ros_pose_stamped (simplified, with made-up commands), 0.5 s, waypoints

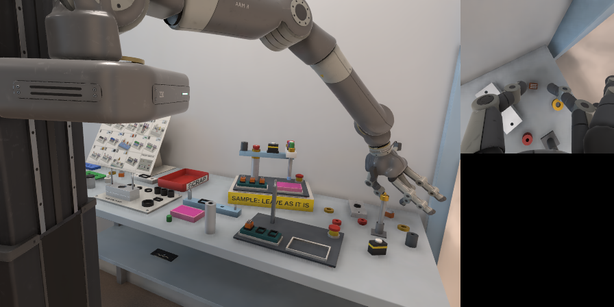R 749 480 72, 42 22 -88, 62 -78 9, 39, tips 0 -32 175, 30 125 157, 0 30 178, -30 122 159. Base. Camera 319 -452 385, -11 97 -21, 99 12 4
pose: {position: {x: 0.7486, y: 0.4801, z: 0.0717}, orientation: {x: -0.913, y: -0.328, z: -0.242, w: 0.035}}
gripper: {position: 0.0391}
thumb: {thumb_x: 0.0000, thumb_y: -0.0324, thumb_z: 0.1755}
index: {index_x: 0.0303, index_y: 0.1246, index_z: 0.1568}
middle: {middle_x: 0.0000, middle_y: 0.0301, middle_z: 0.1777}
ring: {ring_x: -0.0303, ring_y: 0.1224, ring_z: 0.1591}
base: {forward: 0.0000, left: 0.0000, turn_left: 0.000}

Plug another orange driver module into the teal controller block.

pose: {position: {x: 0.7485, y: 0.4832, z: 0.0659}, orientation: {x: -0.937, y: -0.287, z: -0.200, w: 0.006}}
gripper: {position: 0.0334}
thumb: {thumb_x: 0.0000, thumb_y: -0.0294, thumb_z: 0.1755}
index: {index_x: 0.0303, index_y: 0.1256, index_z: 0.1568}
middle: {middle_x: 0.0000, middle_y: 0.0277, middle_z: 0.1777}
ring: {ring_x: -0.0303, ring_y: 0.1244, ring_z: 0.1571}
